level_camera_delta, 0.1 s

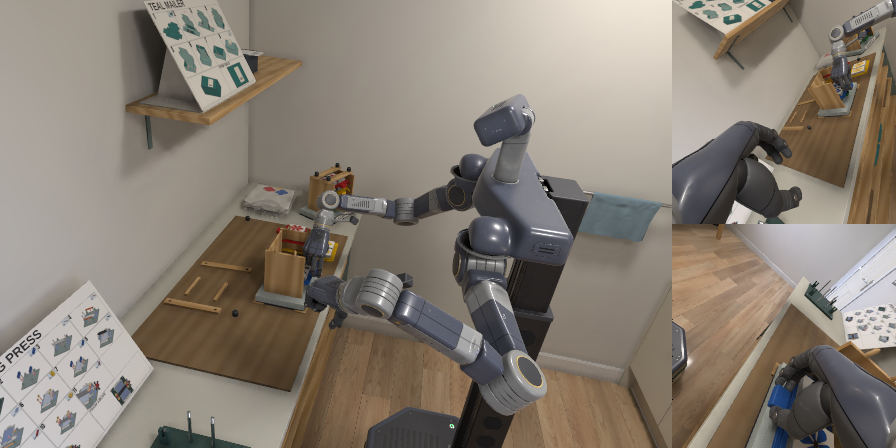R 27 917 1338, -3 100 -3, -20 -4 -98, 24, tips 14 27 124, 23 66 125, 6 66 125, -10 43 56, -22 42 51. L 42 669 814, -15 97 21, 55 26 -79, 38, tips 16 -20 125, 24 -73 125, 6 -73 125, -10 -40 66, -21 -39 59. Base. Camera 1024, 5 48 88, 100 -9 0

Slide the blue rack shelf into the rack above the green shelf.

R492500502500500501485t505537484i498480493m499484492r500500500l501500500 L500500500500500500501t500500500m500500500r500500500l500500500 B500500500
